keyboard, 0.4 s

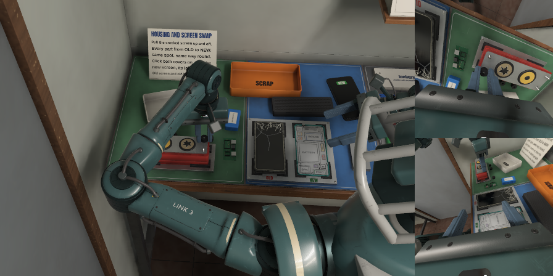R 290 863 734, -86 51 5, 6 1 100, 78. L -10 940 772, -1 100 0, -100 -1 -6, 17. Base. Camera 1010, 0 77 63, 100 0 0

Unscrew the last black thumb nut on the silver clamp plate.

L> q48 l1 x17
